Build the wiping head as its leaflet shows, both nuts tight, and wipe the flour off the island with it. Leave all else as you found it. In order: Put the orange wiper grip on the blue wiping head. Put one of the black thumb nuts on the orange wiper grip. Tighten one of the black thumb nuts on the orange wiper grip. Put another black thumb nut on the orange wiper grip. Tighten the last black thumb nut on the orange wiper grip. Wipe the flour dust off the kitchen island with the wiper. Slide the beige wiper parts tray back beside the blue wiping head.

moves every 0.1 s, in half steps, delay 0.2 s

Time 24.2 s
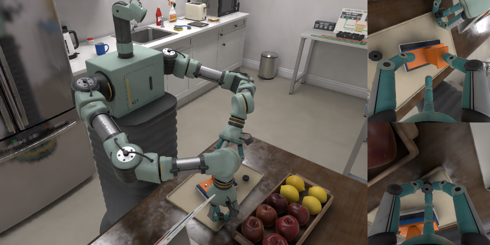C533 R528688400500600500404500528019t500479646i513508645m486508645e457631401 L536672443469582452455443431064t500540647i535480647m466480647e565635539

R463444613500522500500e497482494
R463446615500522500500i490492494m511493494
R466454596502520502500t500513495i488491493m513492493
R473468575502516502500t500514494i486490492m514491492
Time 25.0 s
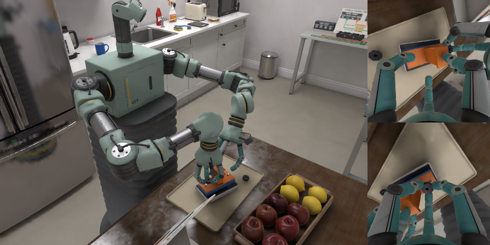C533 R520676427500600499411500546019t500479646i513508645m486508645e456628400 L536672443469582452455443431064t500540647i535480647m466480647e565635539

hold
hold
hold
hold
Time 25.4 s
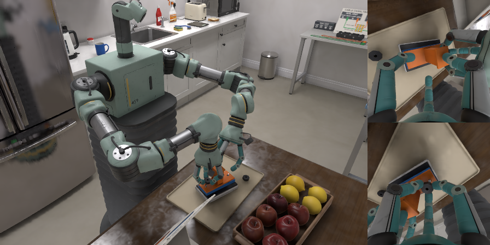C533 R519678428500600499412500548020t500479646i514508645m485508645e456630401 L536672443469582452455443431064t500540647i535480647m466480647e565635539

R494500503
R492502503
R492506503
R494508503
R496510503
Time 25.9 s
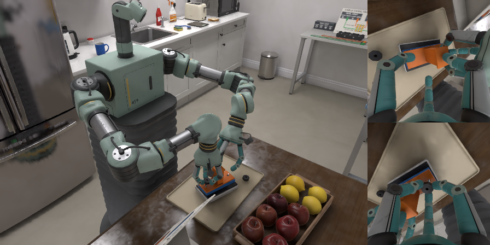C533 R519679429500600499412500548020t500479646i514508645m485508645e455630400 L536672443469582452455443431064t500540647i535480647m466480647e565635539

R498510502
R498498500
Rt500512495i489491494m511492494
hold
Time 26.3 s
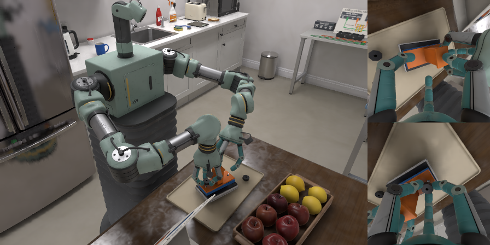C533 R518680429500600499412500548020t500479646i513508645m485508645e455631401 L536672443469582452455443431064t500540647i535480647m466480647e565635539

hold
hold
hold
Ri490492494m510493494
R496496501499500496500t500511495i491492495m509493495
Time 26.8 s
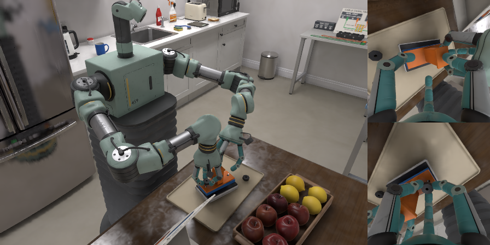C533 R518680429500600499412500548020t500479646i514508646m485508645e455631400 L536672443469582452455443431064t500540647i535480647m466480647e565635539

R496494499496500490500e491496493
R493494497493500483500
R491496497493500479500
R491496497493500483500
hold
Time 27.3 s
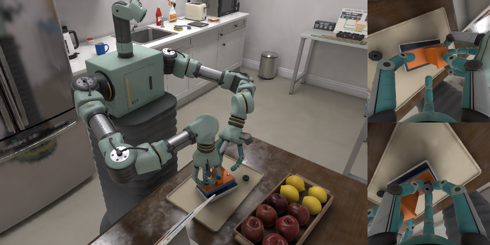C533 R518679428505600497412506548020t500479646i514508646m485508645e452631399 L536672443469582452455443431064t500540647i535480647m466480647e565635539

hold
R498498502500500498500
R498498502
hold
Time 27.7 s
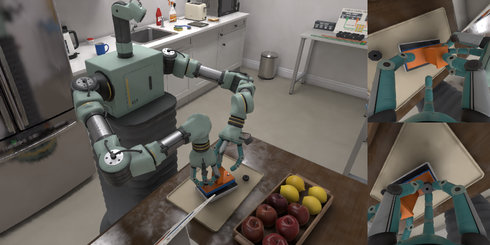C533 R518679428511599495413512547020t500479646i514508646m485508645e450632398 L536672443469582452455443431064t500540647i535480647m466480647e565635539

hold
R498498500
R498500498
R498504498
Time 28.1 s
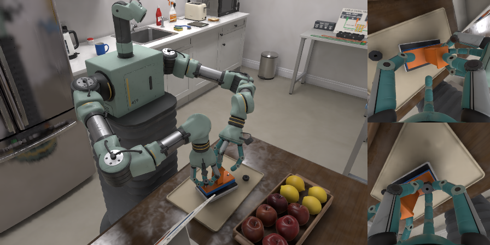C533 R518679428512599495413513547020t500479646i514508646m485508645e450632398 L536672443469582452455443431064t500540647i535480647m466480647e565635539

R498506498
R498508500
R498508500
R498508502
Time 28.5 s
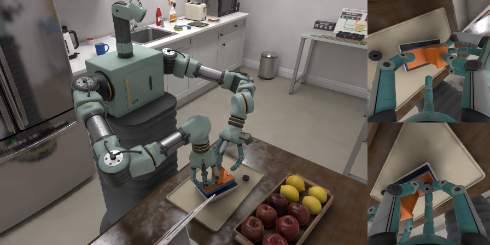C533 R518680427512599495413513547020t500479646i514508646m485508645e450632398 L536672443469582452455443431064t500540647i535480647m466480647e565635539

R498506502
R498496500t500513494i488490492m512492493
R498496500
hold
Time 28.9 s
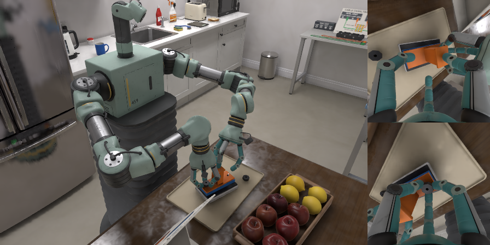C533 R518681427512599495413513547020t500479646i514508646m485508645e450633398 L535672443469582452455443431064t500540647i535480647m466480647e565635539

hold
hold
hold
R498498502500506500500t500507497i494495496m506495497 L498494502
R498496502500510500500t500501500i499499500m501499500e504496501
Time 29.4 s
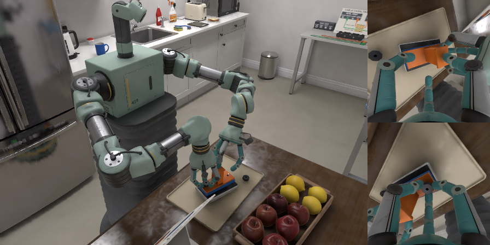C533 R518681427512599495413513547019t500479646i514508645m486509645e450633398 L536672443469582452455443431064t500540647i535480647m466480647e565635539

R496492503500504498500t500499500i501501500m499501500e497490496 L498498500500500502500
R492488501499492494500t500497500i502501500m498501500e486488490 L498506500
R484488500500472488500t500497499i503502499m497501499e469492483 L498514500
R476488500499456482500t500493500i508505500m492504500 L496516501
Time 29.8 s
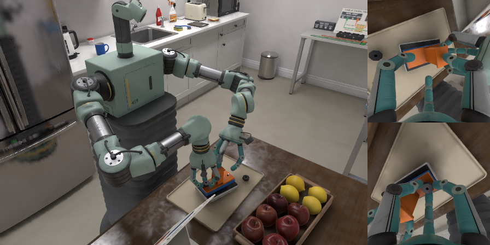C533 R518680427512599495414513550023t500477647i515509646m485510646e450632398 L536671443469582452455443431064t500540647i535480647m466480647e565634539

R465490499500442476500t500483500i516509501m485508501 L496518503
R462490500500434474500t500480500i517509501m484509501 L496520503
R461492498500430472500t500489500m488507501 L496526501t500497500
R463496498500430472500t500498500m493504500 L496528501
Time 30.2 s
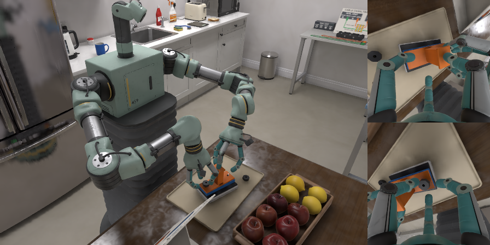C533 R514679428524597500406524523052t500462647i528516646m472516646e440632393 L536673443469581451456442432066t500543647i535480647m466480647e565636540

R469498497498434474500t500503500 L496528501t500494500
R475502498498438476500i501501500 Lt500493500
R481510497498440476500 Lt500491500
R485518496500440476500 Lt500489500
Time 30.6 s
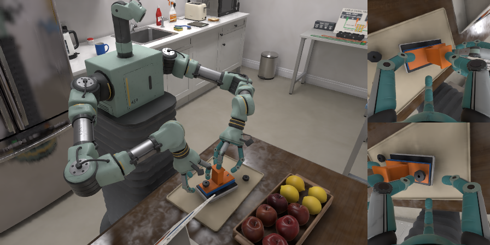C533 R509678428536593511408538486064t500460646i534520646m466520646e426635390 L536674443468580449456440433068t500546647i535480647m466480647e565638541

R490522498501446478500 Lt500488500
R495522497501456482500 L494522499508500497500t500487500
R497526496500472488500 Lt500487500
R500528498 Lt500486499
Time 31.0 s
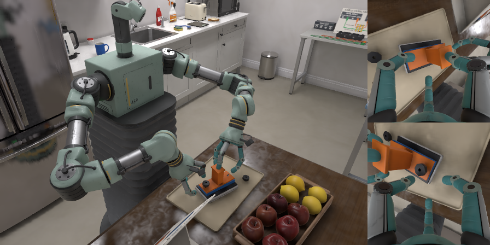C533 R507682428542588523422548460064t500460646i534520646m465520646e418638389 L536674443468580449456439434067t500545647i535480647m466480647e565638541

R500524500500494498500 Lt500486499
Lt500486499
Lt500485499
Lt500485498
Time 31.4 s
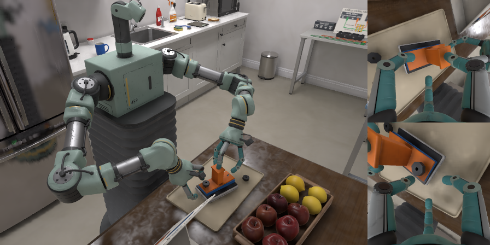C533 R507685428543587526426550455064t500460646i534520646m465520646e416641390 L536674443468579448456439434066t500543647i535480647m466480647e565638541

Lt500484498
hold
Lt500484498
Lt500484498
Lt500483498
R502500498
hold
L496528503t500483497
Lt500483497
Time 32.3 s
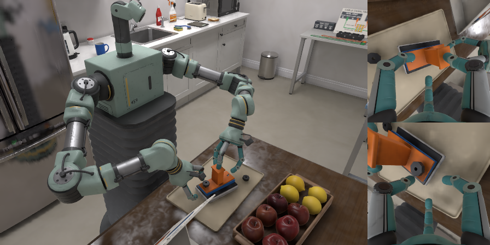C533 R507686428542587526426550455064t500460646i534520646m465520646e417641390 L536673442468579448456439434065t500542647i535480647m466480647e565638541

Lt500482497
hold
R512498500
R534500497 Lt500482497
R547500487500498498500
R548500470
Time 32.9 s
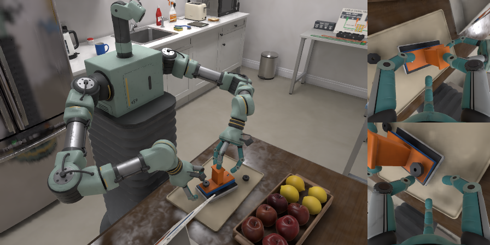C533 R508686428542587526426550455064t500460646i534520646m465520646e418641390 L536673442468579448456439434064t500541647i535480647m466480647e565638541

R531500455
R508500444 Lt500481497
R480500448500502500500
R454498463t500504500
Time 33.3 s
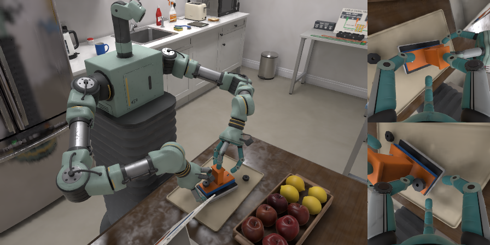C533 R515686423543586527427550454065t500458647i534520646m465520646e422641390 L536673442468579448456439434064t500541647i535480647m466480647e565638541

R444498490
R445498521t500506499 Lt500481496
R463500548t500506499 Lt500481496
R488502565
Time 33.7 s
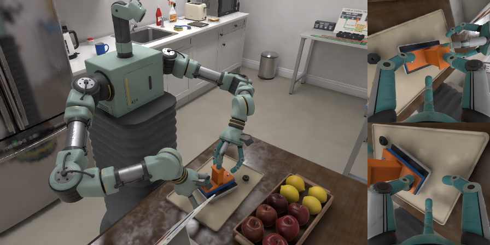C533 R511686417543586526426550455065t500457647i534520646m465520646e416640389 L536673442467579448456439434064t500541647i535480647m466480647e565638541

R520500552t500499500
R546500535t500496501
R554498508
R552498480t500495501
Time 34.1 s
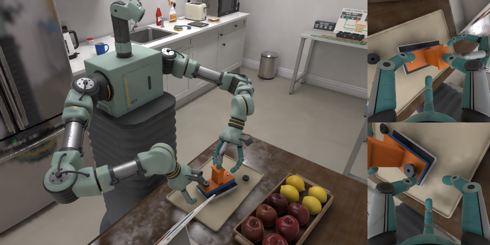C533 R508686426543586526427550454061t500464646i534520646m465520646e417641390 L536673442468579448456439434063t500540646i535480647m466480647e565638541

R534498456t500495501
R509498442t500498500
R480498447
R456498464t500502499
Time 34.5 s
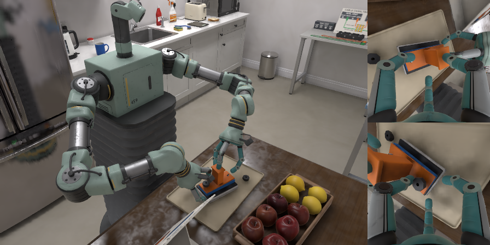C533 R515686424543586527427550454066t500457647i534520646m465520646e422641390 L536673442468579448456439434064t500540646i535480647m466480647e565638541

R444500490t500505499
R445500521t500506499
R463500548t500506499
R488502567t500504500 Lt500482497
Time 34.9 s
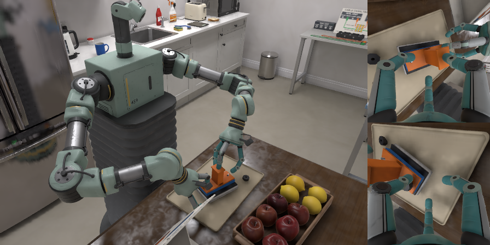C533 R510686417544586525426550455066t500457647i534520646m465520646e414640389 L536673442467579448456439434064t500540646i535480647m466480647e565638541

R522498553t500501500
R546498535t500498501
R556498508
R551498478t500495501 Lt500482497
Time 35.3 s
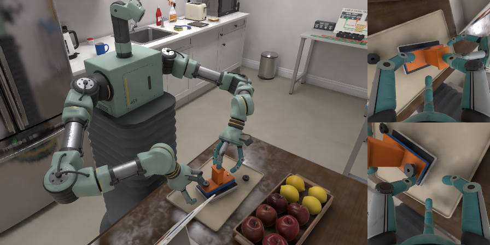C533 R508687426543586526427550454061t500464646i534520646m465520646e417641390 L536673442468579448456439434064t500540646i535480647m466480647e565638541

R534498456t500495501
R507498442
R480500448 Lt500481497
R456500464
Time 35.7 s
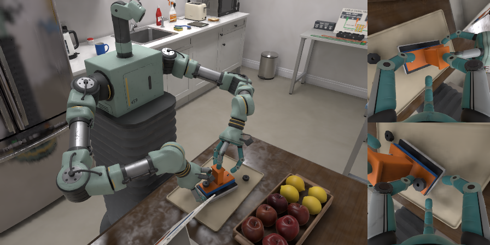C533 R515686424543586527427550454065t500458647i534520646m465520646e422641390 L536673442468579448456439434064t500541647i535480647m466480647e565638541

R444500490t500504499
R445500521t500506499
R461500549t500506499
R486502569t500504499
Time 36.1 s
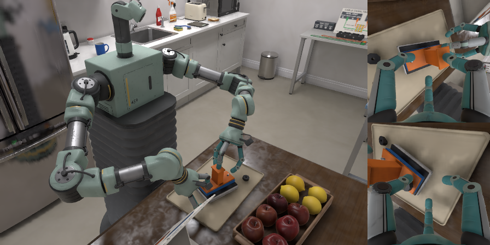C533 R510686417544586525426550455066t500456647i534520646m465520646e414640389 L536673442467579448456439434064t500540647i535480647m466480647e565638541

R521498555
R546498535t500498500
R556498506t500497501
R551498478
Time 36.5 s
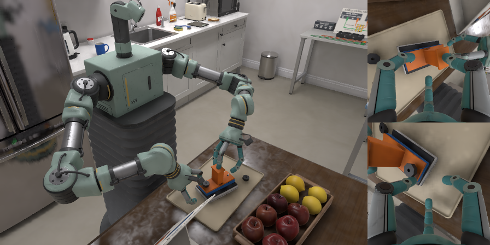C533 R508687426543586526427550454062t500463646i534520646m465520646e417641390 L536673442468579448456439434063t500540647i535480647m466480647e565638541

R534500456t500496501 Lt500482496
R508500444
R478500449
R454498465
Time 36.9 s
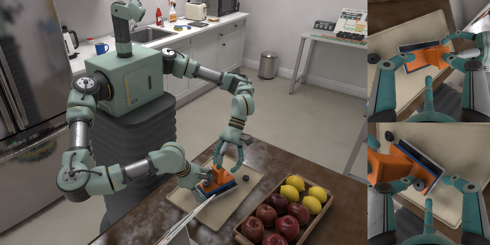C533 R515687424543586527427550454065t500458647i534520646m465520646e422641391 L536673442468579448456439434064t500540647i535480647m466480647e565638541

R444498490t500504500
R445500521t500506499
R461500551t500506499
R485502571
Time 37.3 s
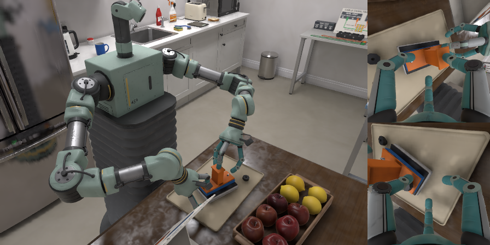C533 R510686417544586525426550455066t500457647i534520646m465520646e415640389 L536673442467579448456439435063t500540647i535480647m466480647e565638541

R509498557
R514498536t500498501
Rt500498500
Rt500498500
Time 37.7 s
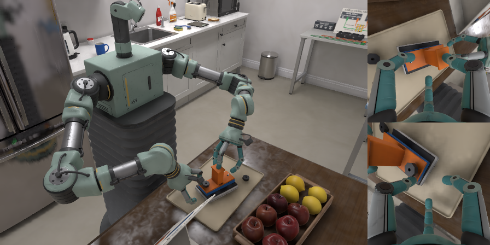C533 R507687427543586526427550454062t500462646i534520646m465520646e416641390 L536673442468579448456439434063t500539646i535480647m466480647e565638541

hold
hold
R522500499 Lt500483497
R543500493
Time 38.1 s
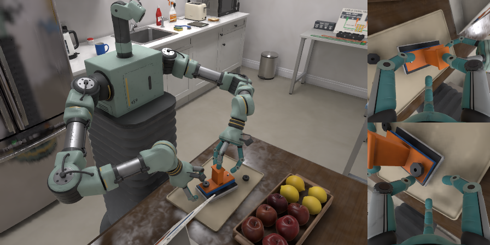C533 R507687428543586526427550454064t500460646i534520646m465520646e416641390 L536673442468579448456439434063t500540646i535480647m466480647e565638541

R552500480
R543500465
R520500448
R495500442t500501500
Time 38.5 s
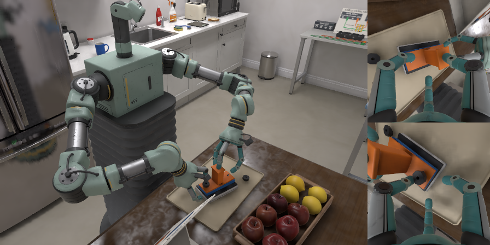C533 R513687426543586527427550454064t500460646i534520646m465520646e422641391 L536673442468579448456439434064t500540647i535480647m466480647e565638541

R467500455t500503500
R448500476
R444500507t500505500
R451500534
